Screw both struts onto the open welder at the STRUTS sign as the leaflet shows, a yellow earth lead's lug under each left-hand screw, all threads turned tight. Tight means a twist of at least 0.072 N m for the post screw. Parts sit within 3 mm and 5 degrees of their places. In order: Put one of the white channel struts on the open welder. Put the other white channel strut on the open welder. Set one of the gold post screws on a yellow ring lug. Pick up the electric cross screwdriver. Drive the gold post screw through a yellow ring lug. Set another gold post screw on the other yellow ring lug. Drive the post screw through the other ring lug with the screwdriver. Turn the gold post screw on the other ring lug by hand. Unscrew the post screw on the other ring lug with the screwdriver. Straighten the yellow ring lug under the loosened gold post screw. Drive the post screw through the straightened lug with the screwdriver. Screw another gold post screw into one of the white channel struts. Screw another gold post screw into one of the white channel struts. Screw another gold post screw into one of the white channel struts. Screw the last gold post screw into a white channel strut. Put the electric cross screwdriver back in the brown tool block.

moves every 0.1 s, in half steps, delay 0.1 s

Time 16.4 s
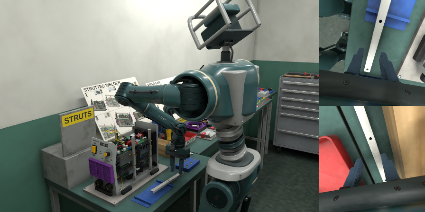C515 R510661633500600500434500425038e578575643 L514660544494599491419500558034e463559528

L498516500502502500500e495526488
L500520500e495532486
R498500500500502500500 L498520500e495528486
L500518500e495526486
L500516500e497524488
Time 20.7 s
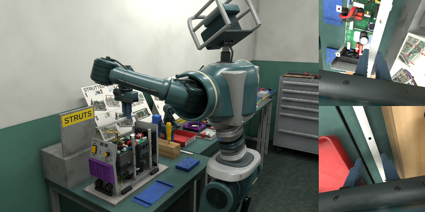C515 R509661633500600500433500426038e578575643 L457597559499600499419500559015e449530486

hold
L502500500
hold
L498502500
L494510503
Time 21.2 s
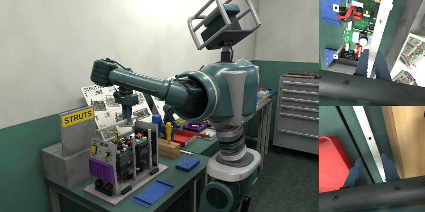C515 R510661633500600500433500426038e578575643 L457599560499600499419500559015e449531487

L491520507
L491532507
L491540507502500500500
L494536505
L496524502
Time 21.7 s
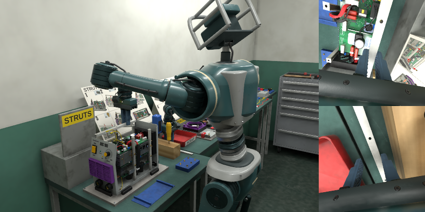C515 R510661633500600500433500426038e578575643 L455605561499600500419500559015e448535488

L500516500
L500512500
L500512500
L500512500
hold
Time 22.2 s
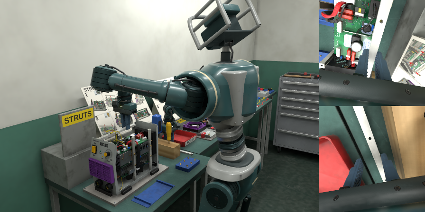C515 R510661633500600500433500426038e578575643 L455610561499600500419499559015e448537489

hold
L500502500500500500511
hold
hold
hold
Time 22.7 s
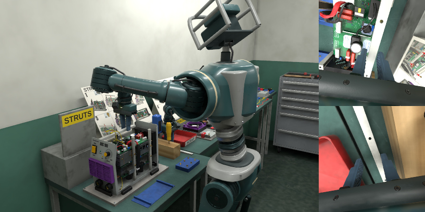C515 R510661633500600500433500426038e578575643 L455611561499600500419499559026e448538489

L500498500
L500488500
L500476500
L500464498
L501454494
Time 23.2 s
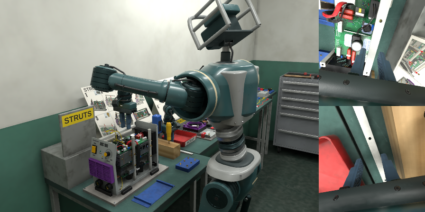C515 R509661633500600500433500426038e578575643 L455608561499600500419499559026e448536489

L502446478
L504442455
L505446431e505474429
L505454411e509478411
L506464399
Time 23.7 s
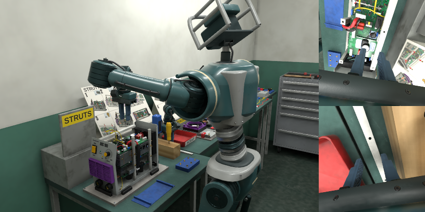C515 R509661633500600500433500426038e578575643 L456594550499600501419499559026e449531478

L506472397
L506478395
L506480393
L508484393
L508488393
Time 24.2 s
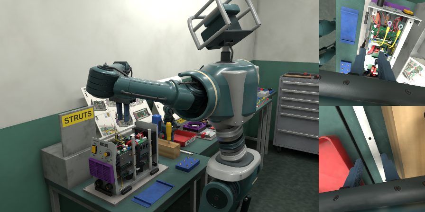C515 R510661633500600500433500426038e578575643 L458587523499600501419499559026e454533450

L506490395
L506490397
L505492411
L505494427
L501496448
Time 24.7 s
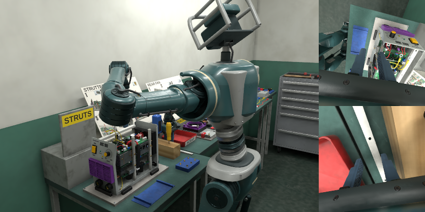C515 R510661633500600500433500426038e578575643 L460585498500600501419499559026e468546426

R500500500 L501498466
L500500484
hold
hold
R507504491
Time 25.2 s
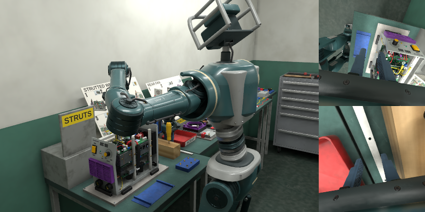C515 R510661633500600500433500426038e578575643 L460585492500600500419500559026e473551420

R512510483
R513518485
R507520489
R503522494
R502520498
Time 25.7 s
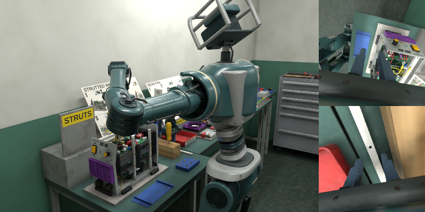C515 R512665630500600500433500426038e579577643 L460585492500600500419500559026e473551421

hold
hold
hold
R500500500500500502461
hold
hold
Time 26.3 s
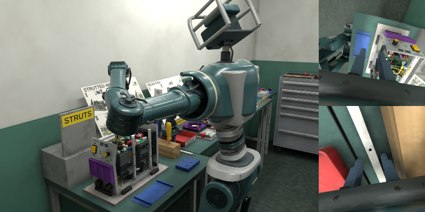C515 R512667629499600500433499426033e579578643 L460585492500600500419500559026e473551421

hold
hold
hold
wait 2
R500488500
R500474502
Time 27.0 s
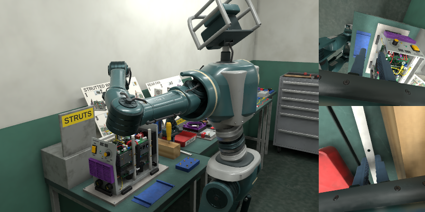C515 R512667629499600500433499426015e579578643 L460585492500600500419500559026e473551421

R498460502
R500448504
R505432512498506498500
R510416523498512498500
R515402529498522500500
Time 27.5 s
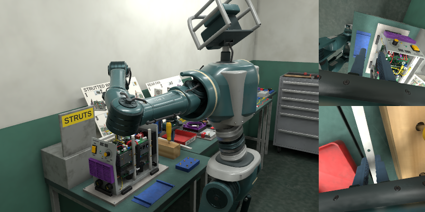C515 R512655631499600500432499427015e582573645 L460585492500600500419500559026e473551421

R515394529496530500500
R508390517494536501500
R500388502494538501500
R490390477492538499500
R482396456492536499500e486462503
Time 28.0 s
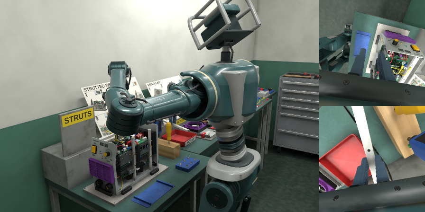C515 R515628636498600497415497448015e590562648 L460585492500600500419500559026e473551421

R474408438492536499500e470466501
R469418427494538499500e458472498
R464428417494538499500e447476495
R461434411494538499500e439474492
R459442408496536496500e432472487
